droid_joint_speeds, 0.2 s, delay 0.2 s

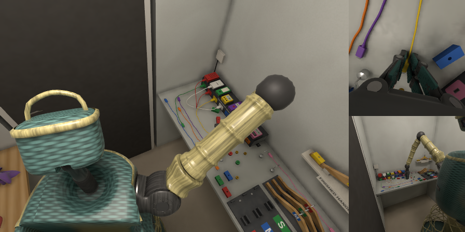R joints 149 40 -27 118 -47 -20 135, 487 -600 18, 0 0 -100, 69 -72 0, 13. Torso joints 668. Base. Camera -158 -211 1180, 58 -6 -81, -2 -100 6

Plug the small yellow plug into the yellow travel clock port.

[0.44, -0.10, -0.12, 0.09, 0.16, -0.30, -0.20, 1.00, 0.001, 0.000, 0.000, 0.00]
